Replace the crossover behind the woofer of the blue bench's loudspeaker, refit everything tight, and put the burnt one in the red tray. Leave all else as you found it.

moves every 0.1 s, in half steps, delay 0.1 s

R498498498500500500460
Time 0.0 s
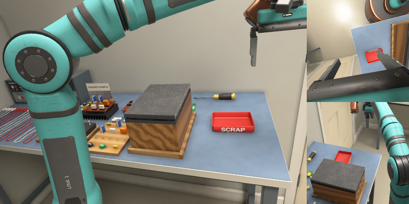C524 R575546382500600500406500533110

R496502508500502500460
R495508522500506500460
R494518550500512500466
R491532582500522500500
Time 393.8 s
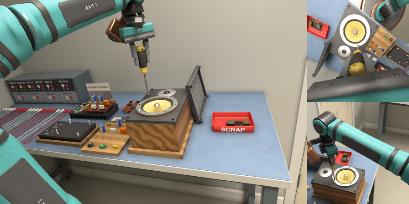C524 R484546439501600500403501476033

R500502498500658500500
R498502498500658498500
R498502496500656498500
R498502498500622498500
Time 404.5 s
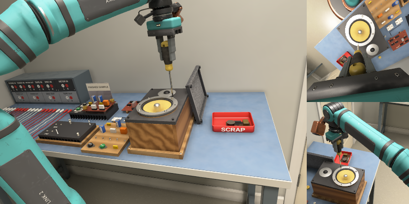C524 R507544431501600499420501561033

R498498498500338502500
R500498498500338502500
R500496498500338500500
R498496498500338500500
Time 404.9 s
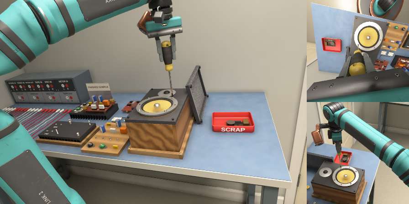C524 R507544431501600500402500482033

R498496498500340500500
R498498498500340500500
R498498498500340500500
R500500498500352500500
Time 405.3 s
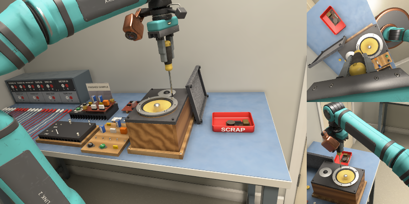C524 R507544431501600500455501411033

R498506498500394500500
R500510498498438500500
R498510498
hold
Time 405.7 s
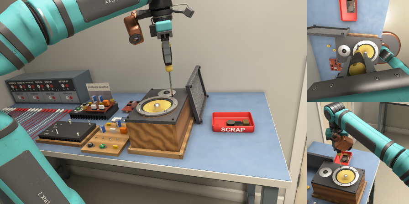C524 R507546431501600500499500400033

hold
hold
hold
R500502498500546500500
R500502498500592500500
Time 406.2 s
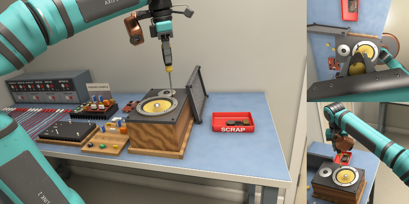C524 R507546431501600500501500400033

R500502498500634500500
R500502498500652500500
R498502498500660500500
R498502498500662500500
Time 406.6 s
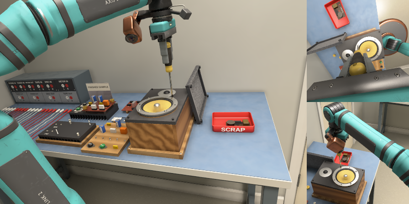C524 R507546431501600500451500413033

R498502498500664500500
R498502498500664500500
R498502498500664500500
R498502498500664500500
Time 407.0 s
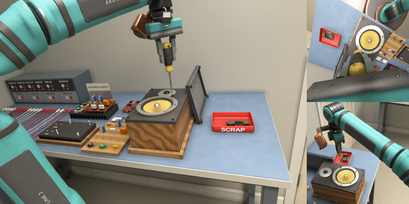C524 R507546431500600499403500477033

R498502498500664500500
R498502498500664500500
R498502498500664498500
R498502498500664498500
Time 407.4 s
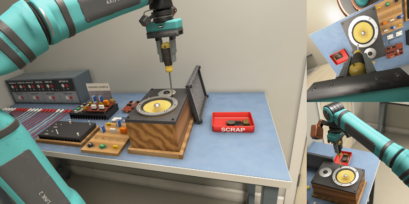C524 R507546431500600499417500556033

R498502498500664500500
R498502498500662500500
R498502498500662500500
R498502498498664500500
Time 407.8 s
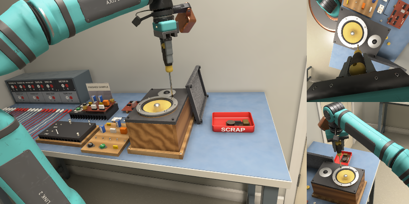C524 R507546431499600500495500600033

R498502498498664500500
R498502498498664500500
R498502498498664500500
R498502498498664500500
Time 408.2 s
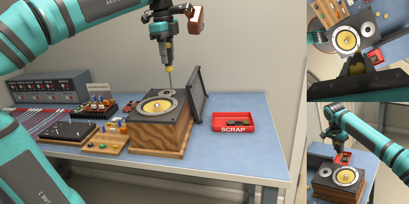C524 R507546431499600500570500571033

R498502498500658500500
R500496498500622500500
R500490498500572500500
R500488498498496502500
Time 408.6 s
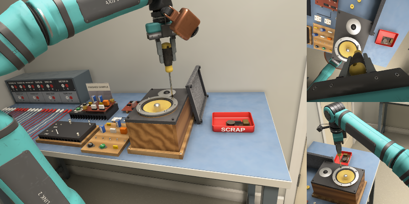C524 R507546431500600501599500510033

R498488498500428500500
R498492498500378500500
R498496498500354500500
R498496498500344500500
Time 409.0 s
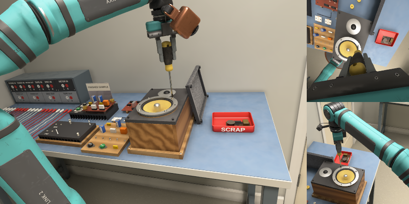C524 R507545431499600500594501535033

R498498498500340500500
R498498498502340500500
R498498498502340500500
R500498498502340500500
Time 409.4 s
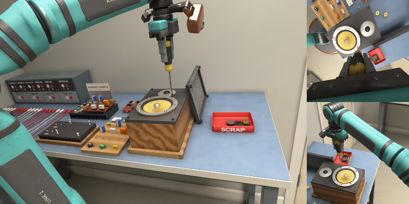C524 R507545431499600499548501588033

R500496498502338500500
R500496498500338500500
R498496498500338500500
R498498498500338500500
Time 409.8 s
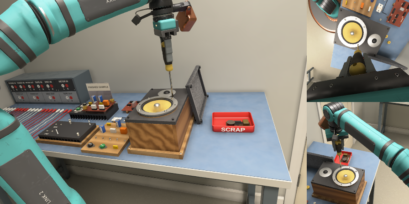C524 R507544431500600499459501591033

R498498498500338502500
R498498498500338502500
R498498498500340502500
R500498498500340500500
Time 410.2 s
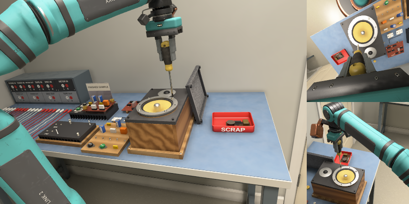C524 R507545431500600499405501531033

R500498498500338500500
R500498498500338500500
R498498498500338502500
R498496498500338502500
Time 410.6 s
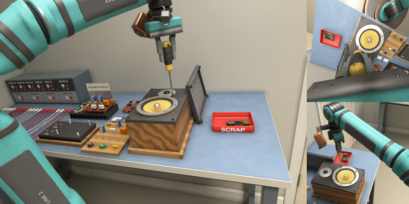C524 R507545431501600500408501460033

R498496498500338500500
R498498498500342500500
R498504498500376500500
R498510498500422500500
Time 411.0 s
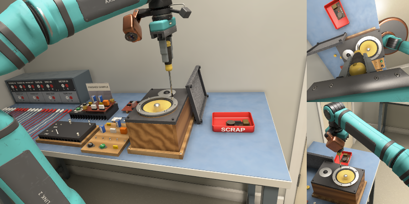C524 R507544431501600501467501406033

R500510498
hold
R498502498500494500500
hold
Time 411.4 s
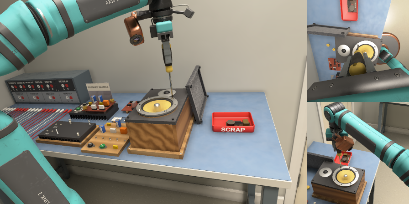C524 R507546431501600501500501400033

hold
hold
R500502498500548500500
R500502498500594500500
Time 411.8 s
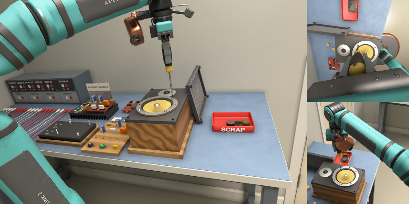C524 R507546431501600501501501400033

R500502498500634500500
R500502498500652500500
R498502498500660500500
R498502498500662500500
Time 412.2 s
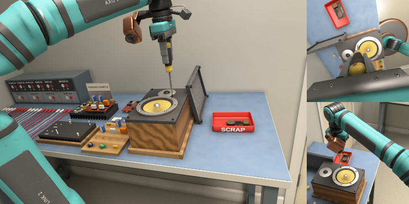C524 R507546431501600500451501413033

R498502498500664500500
R498502498500664500500
R498502498500664500500
R498502498500664500500
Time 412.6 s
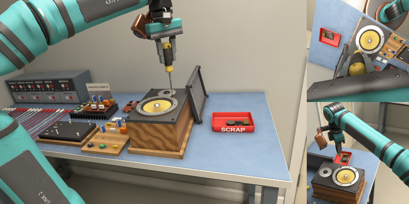C524 R507546431501600500403500476033

R498502498500664500500
R498502498500664500500
R498502498500664500500
R498502498500664500500
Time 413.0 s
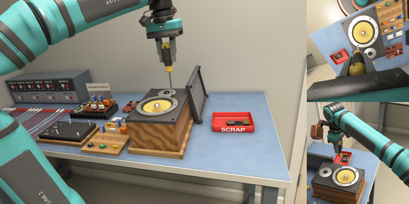C524 R507546431500600499417500556033

R498502498500664500500
R498502498498664500500
R498502498498664500500
R498502498498664500500
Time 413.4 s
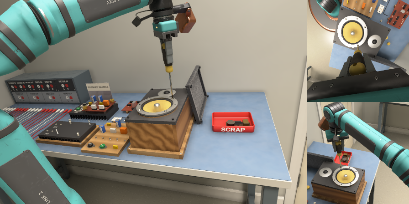C524 R507546431499600500495500600033

R498502498498664500500
R498502498500664500500
R498502498500664500500
R498502498500664500500
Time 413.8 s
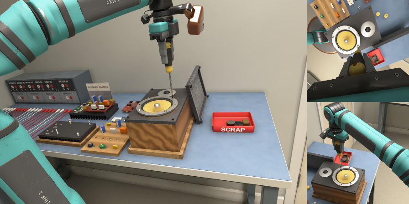C524 R507546431500600500570500571033

R500502500498658500500
R500496500498622502500
R500490500498572502500
R498488498500496500500
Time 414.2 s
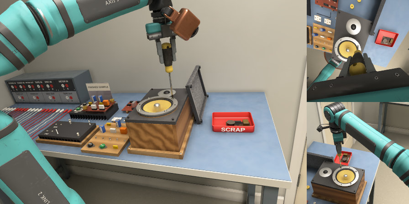C524 R507546431500600500599500510033

R498488496500428500500
R498492496502378500500
R498496498500354500500
R500498498502344500500
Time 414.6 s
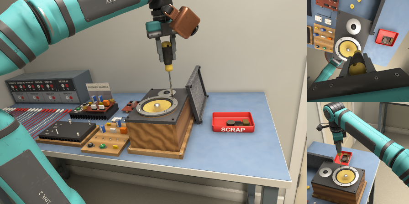C524 R507545431499600500594501535033

R498498498502340500500
R498498498502340500500
R498496498502340500500
R498496498500338500500
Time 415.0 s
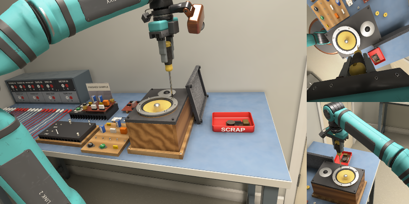C524 R507545431499600500548501588033

R500496498500338500500
R500498498500338500500
R500498498502340500500
R498498498502340500500
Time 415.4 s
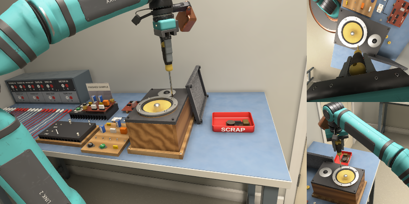C524 R507545431500600499459501591033

R498498498502340500500
R498498498500338500500
R498498498500338500500
R498498498500338502500
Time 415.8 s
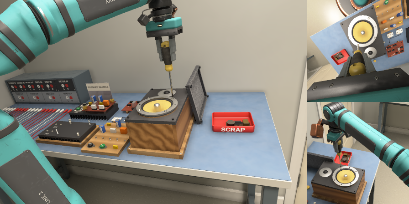C524 R507545431501600500405501532033

R498496498500338502500
R500496498500338502500
R500496498500338500500
R500498498500338500500
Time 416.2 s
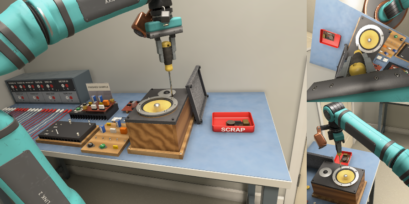C524 R507545431500600500413500451033

R498498498500340500500
R498498498500342500500
R498504498500376500500
R498510498500420500500
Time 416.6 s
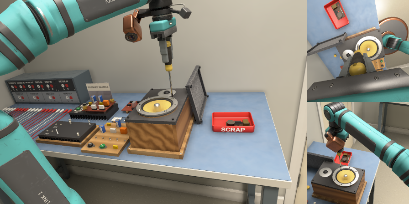C524 R507545431500600501467501406033

R498510498
hold
R498502498500496500500
hold
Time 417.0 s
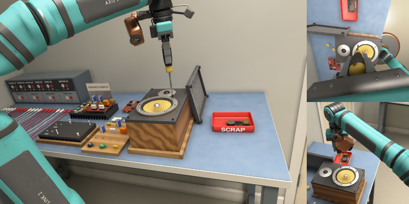C524 R507546431501600501501501400033

hold
R500502500500546500500
R500502498500592500500
R500502498500634500500
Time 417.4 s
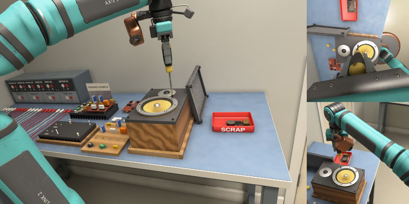C524 R507546431501600501493501400033

R500502498500652500500
R498502498500660500500
R498502498500662500500
R498502498500664500500
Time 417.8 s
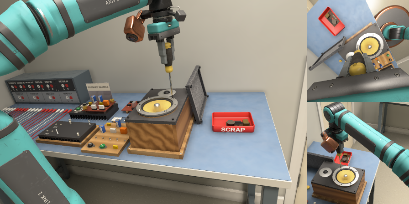C524 R507546431501600500421500439033

R498502498500664500500
R498502498500664500500
R498502498500664500500
R498502498500664500500
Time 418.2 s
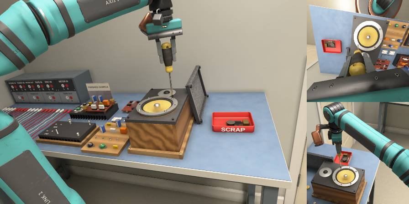C524 R507546431500600500400500507033

R498502498500664500500
R498502498500664500500
R498502498500664500500
R498502498500664500500
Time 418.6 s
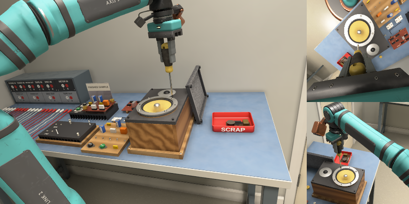C524 R507546431500600500438500578033

R498502498500664500500
R498502498498664500500
R498502498498664500500
R498502498498664500500
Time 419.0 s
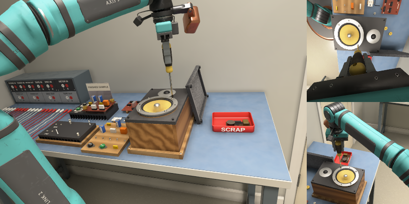C524 R507546431500600500516500599033

R498502498498664500500
R498502498500664500500
R498502498500664500500
R500502498500658502500
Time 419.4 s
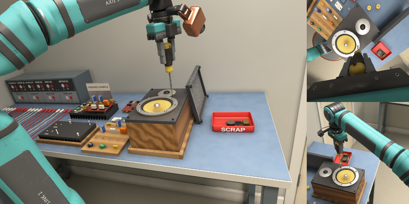C524 R507546431500600501584500555033

R500496500500622502500
R500490500500572502500
R498488500498496500500
R498488498500428500500
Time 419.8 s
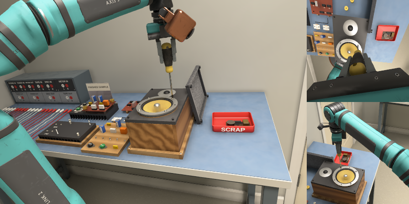C524 R507546431499600500600501499033

R498492496500378500500
R498496498500352500500
R498498498500344500500
R498498498502340500500
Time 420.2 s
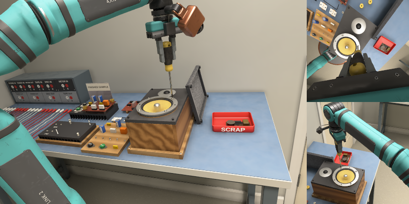C524 R507545431499600500579501561033

R498498498502340500500
R500498498502338500500
R500496498500338500500
R500496498500338500500
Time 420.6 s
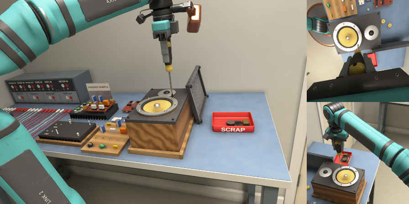C524 R507545431499600499519501598033

R498496498500340500500
R498498498502340500500
R498498498502340502500
R498498498500338502500
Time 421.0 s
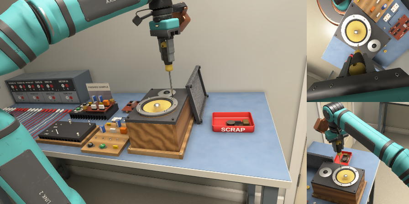C524 R507545431500600499433501574033

R500498498500338500500
R500498498500338500500
R498498498500338500500
R498496498500338502500
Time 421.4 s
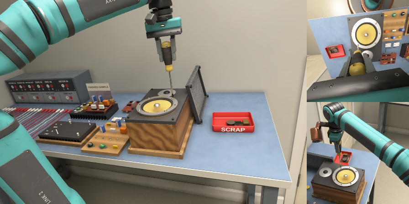C524 R507545431501600499401501511033

R498496498500338502500
R500496498500340502500
R500498498500340500500
R498498498500340500500
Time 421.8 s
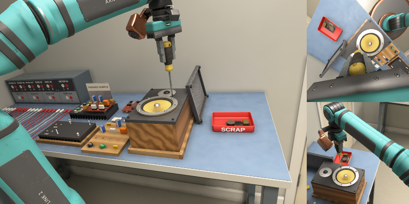C524 R507545431500600500432500427033

R498498498500342500500
R498504498500376500500
R498510498500420500500
hold
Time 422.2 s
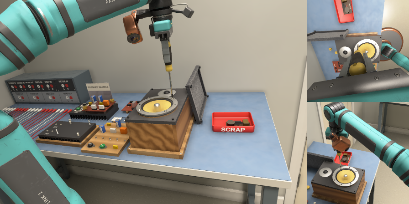C524 R507545431500600501494501400033

R498506498
hold
hold
hold
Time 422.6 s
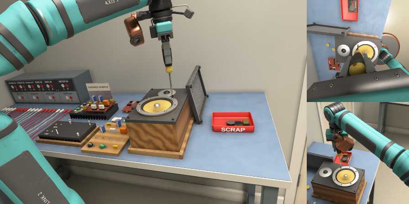C524 R507546431501600501501501400033

R500502498500546500500
R500502498500592500500
R500502498500634500500
R500502498500652500500
R500502498500660500500
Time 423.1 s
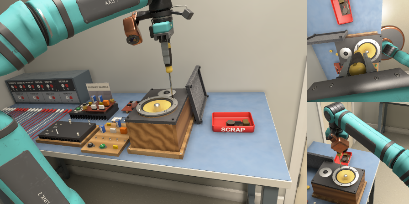C524 R507546431501600500460500408033

R498502498500662500500
R498502498500664500500
R498502498500664500500
R498502498500664500500
